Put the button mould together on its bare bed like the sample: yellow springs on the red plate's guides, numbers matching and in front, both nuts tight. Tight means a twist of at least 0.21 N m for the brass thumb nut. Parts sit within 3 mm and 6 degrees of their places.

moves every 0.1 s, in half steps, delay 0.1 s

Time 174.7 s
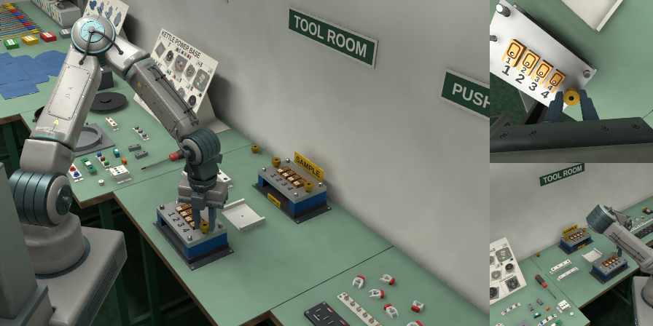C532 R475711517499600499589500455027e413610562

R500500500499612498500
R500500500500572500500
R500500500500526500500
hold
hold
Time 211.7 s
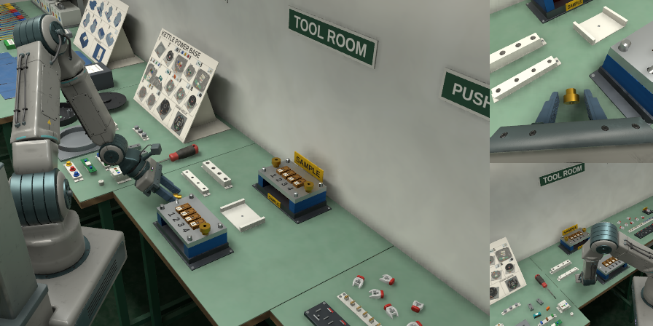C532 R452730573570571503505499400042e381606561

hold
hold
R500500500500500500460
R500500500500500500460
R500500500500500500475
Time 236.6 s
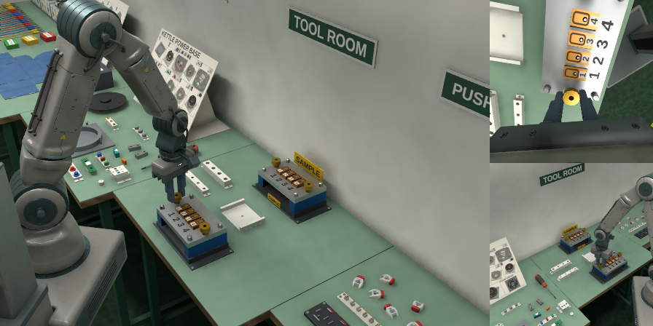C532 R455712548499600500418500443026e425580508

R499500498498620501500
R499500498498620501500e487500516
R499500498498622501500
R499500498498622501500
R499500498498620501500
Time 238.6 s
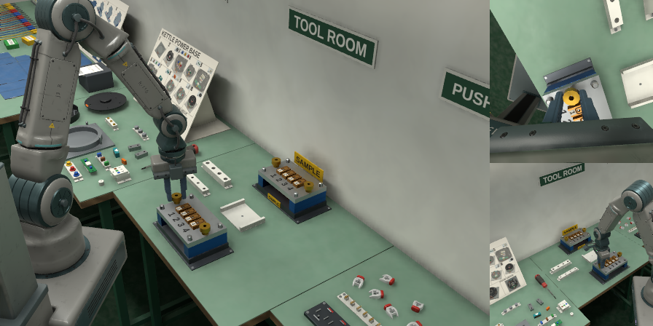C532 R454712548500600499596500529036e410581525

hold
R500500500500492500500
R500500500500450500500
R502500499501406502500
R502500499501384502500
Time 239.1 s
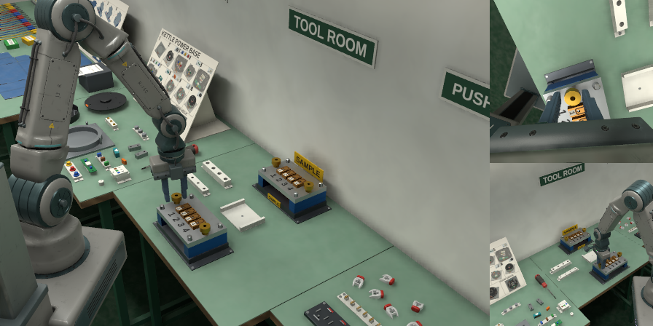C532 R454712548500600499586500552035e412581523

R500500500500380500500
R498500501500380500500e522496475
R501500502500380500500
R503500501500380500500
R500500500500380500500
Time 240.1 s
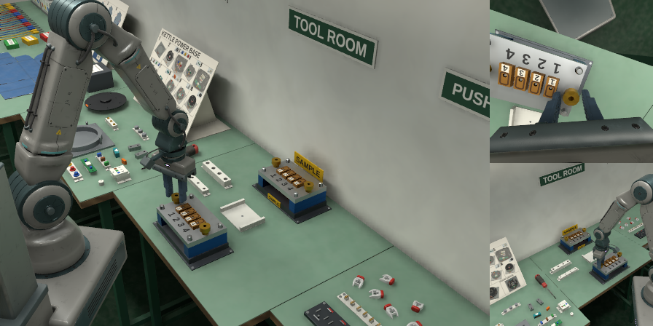C532 R454712548500600499406500535035e422580512

R500500500502380499500
R499500498501380502500
R500500500501380502500
R500500500500380500500
R500500500500382500500e524506474
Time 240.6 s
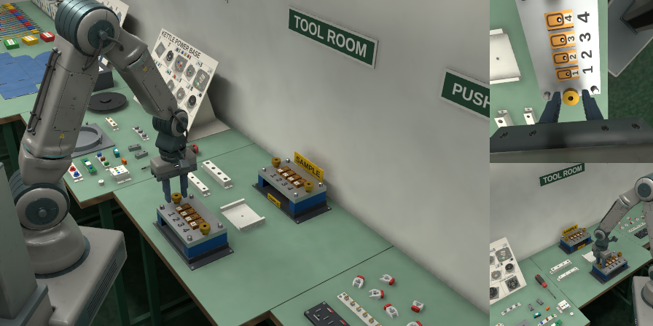C532 R454712548499600500428499430035e427581507

R500500500500382500500
R502500499503380501500
R500500500501380502500
R500500500500380500500
R500500500502380499500
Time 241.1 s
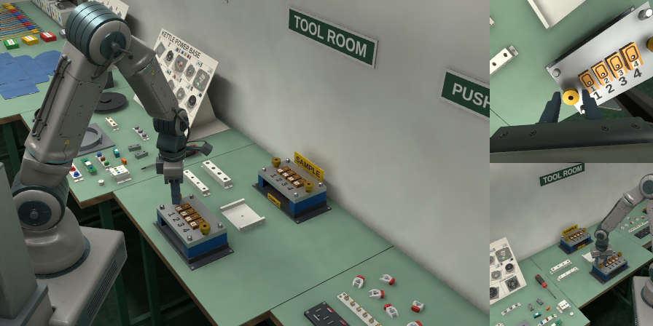C532 R455712548499600499531499405035e434583500

R499500498502390499465
R500500500500432500500
R501500502500474500500
hold
R501500502500510500500
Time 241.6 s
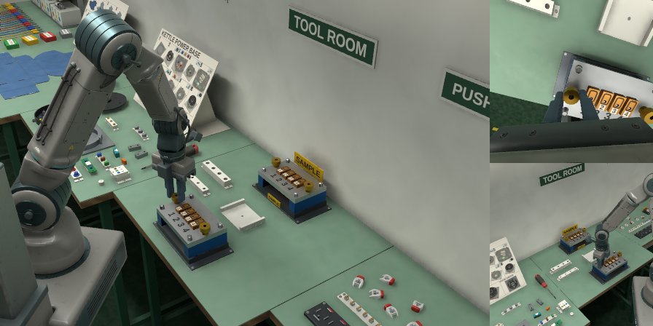C532 R454712548500600499583500444027e437585496

R501502502500552500500
R501502502500596500500
R501502502500618500500
R501502502500622500500
R500502500500622500500
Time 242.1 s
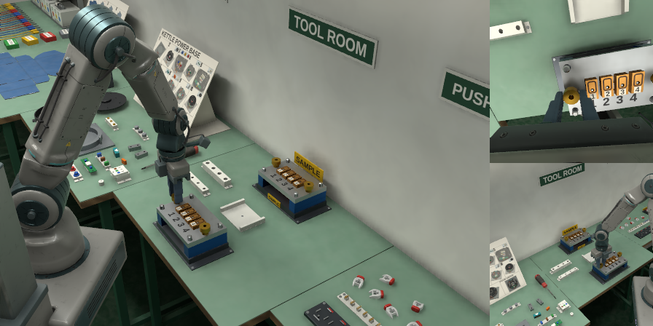C532 R454712548499600499527499404027e432582502

R502502499500622500500
R502502499500622500500
R502502499498622501500
R501502497498622501500
R501502497497622499500
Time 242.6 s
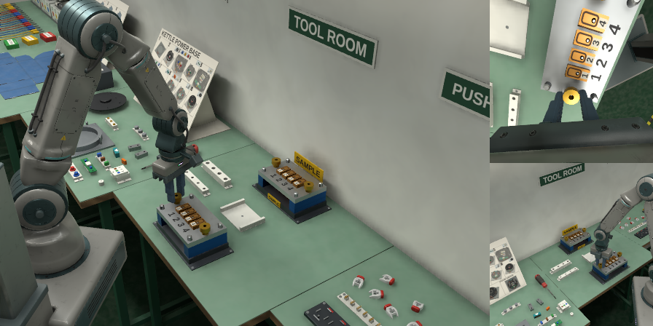C532 R454712548499600500425500434027e425581508

R501502497498620501500
R499502496498620501500
R499502496498620501500
R498502497498622501500
R498502497498622501500e488500518
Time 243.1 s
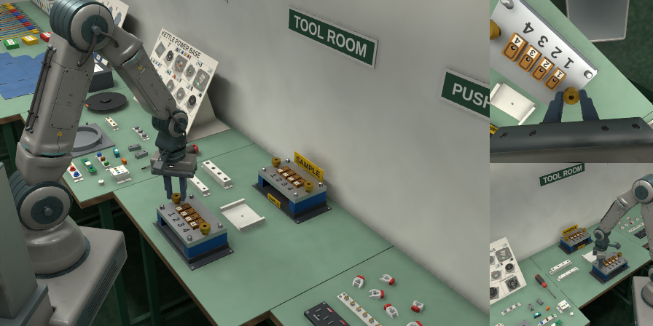C532 R455712548500600500408500539027e420580513

R498502497498620501500
R497502495499620503500
R495502496499622503500
R496502498499622503500
R496502498499620503500
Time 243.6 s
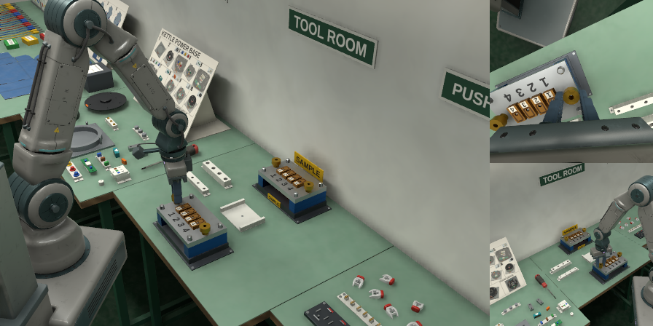C532 R455712548501600500495500600027e416580518

R494502499498620501500
R494502499498622501500
R496502501498622501500
R496502501500612500500
R496502501501570502500
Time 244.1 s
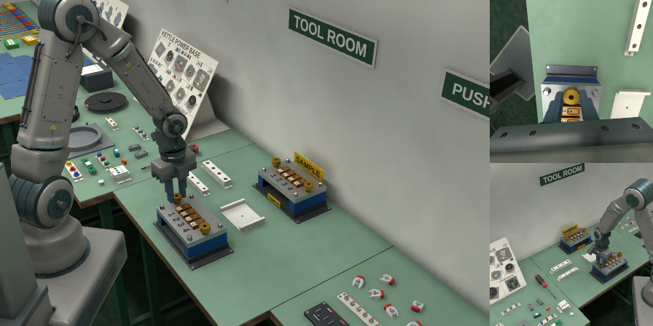C532 R455712548500600499588500548027e410581524

R496502501501526502500
hold
hold
R497502502500500500510
R497502502500500500508
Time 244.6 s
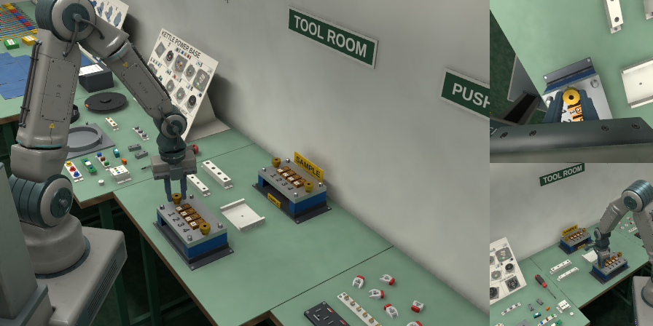C532 R455712548500600499596500529027e410581525

hold
hold
R499500498501492502500
R500500500500450500500
R502500499500406500500
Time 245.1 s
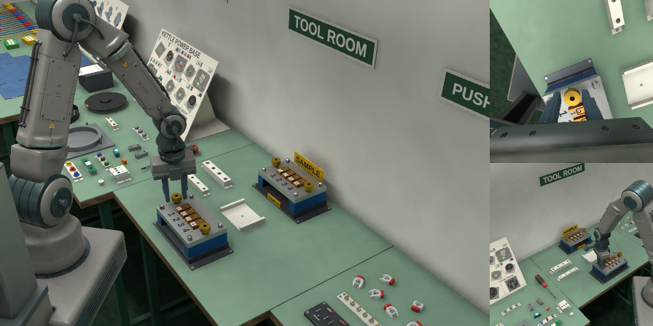C532 R454713548500600500594500535035e411581524

R500498500500384500500
R500498500500380500500
R500500500500380500500
R501500502500380500500
R501500502500380500500
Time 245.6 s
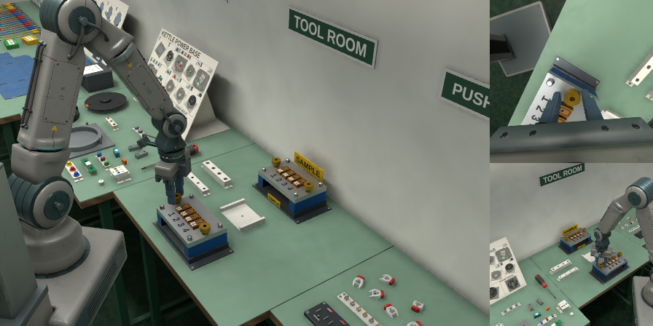C532 R454712548500600499513501599035e415580519

R500500500500380500500e525498476
R500500500500380500500
R502500499501380502500
R500500500501380502500
R500500500500382500500
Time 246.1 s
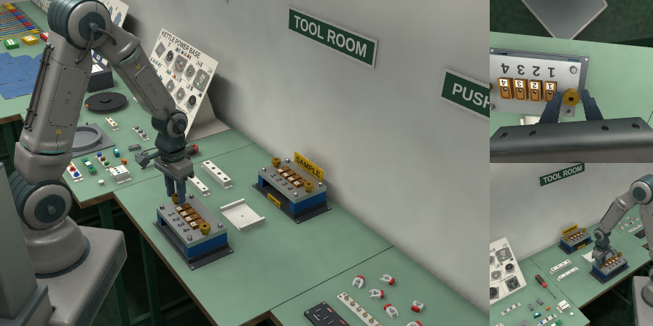C532 R454712548499600500416500555035e422580513

R500500500500382500500
R500500500500380500500
R500500500500380500500
R499500498500380500500
R500500500500380500500
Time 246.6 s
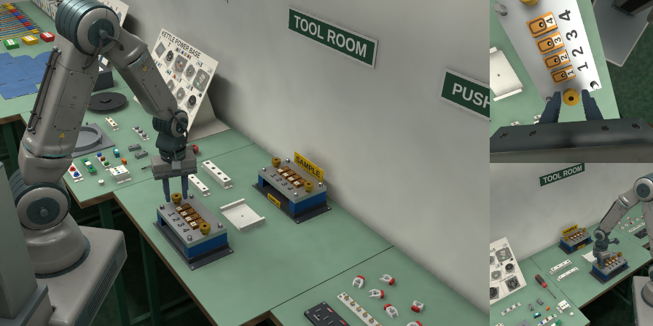C532 R454712548499600499414499448035e426581508

R500500500501380502500
R500500500501382502500
R500500500502382499500
R500500500502380499500
R499500498501380502500
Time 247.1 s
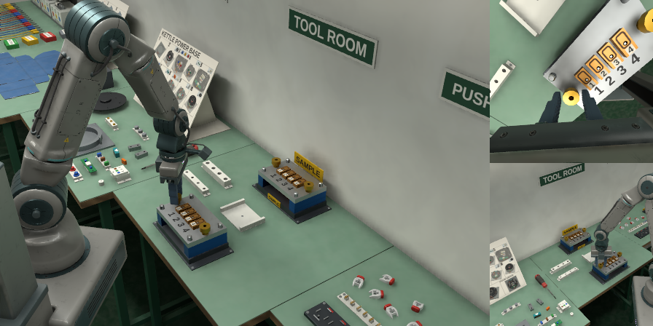C532 R454712548500600499509499400035e433582502

R502500499501380502500
R500500500500388500465
R500500500500430500500
hold
hold
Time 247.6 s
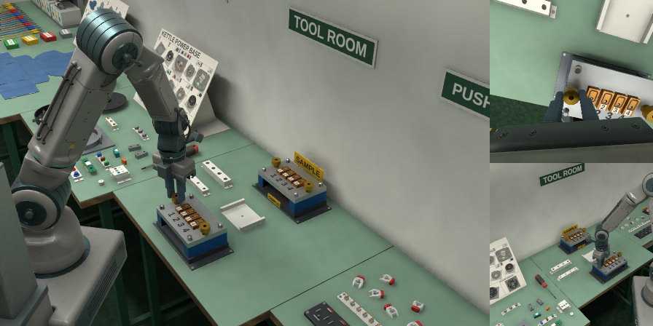C532 R455712548500600499582500443026e438585496

R500500500500508500500
R500500500500546500500
R500500500500588500500
R500500500500608500500
R500500500500610500500
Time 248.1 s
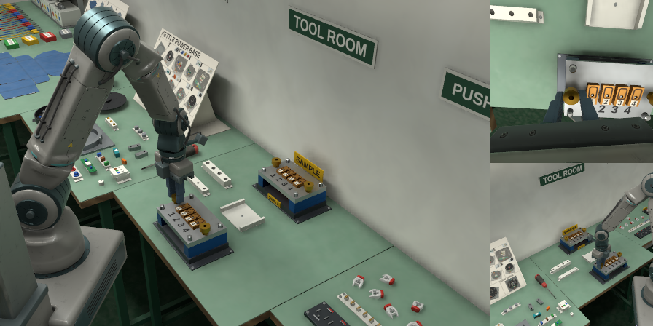C532 R454712548499600499551500414026e434583500

R500500500500610500500
R500500500499612498500
R500500500497612499500
R502500499498610501500
R501500497498610501500e486498515
